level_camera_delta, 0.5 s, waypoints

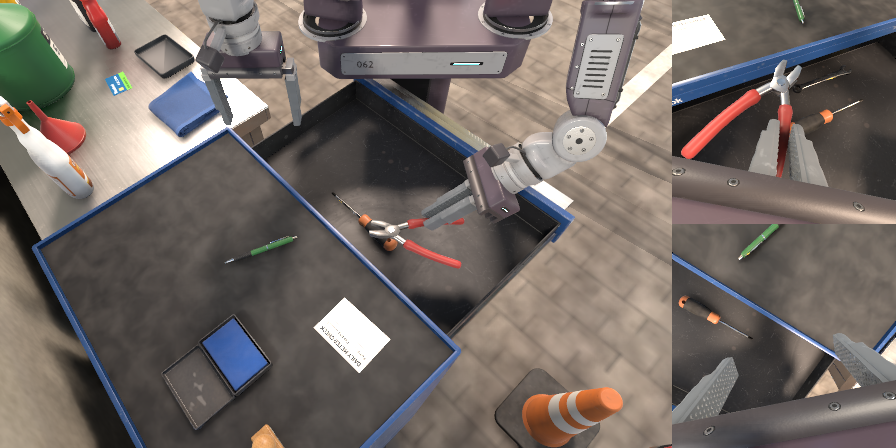R -158 500 531, 0 100 0, -100 0 7, 110. L 134 639 400, -70 71 -6, -5 4 100, 13. Camera 787, -5 85 52, 100 6 0

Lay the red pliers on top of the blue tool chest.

R500500500500500500500 L496466504501492502487
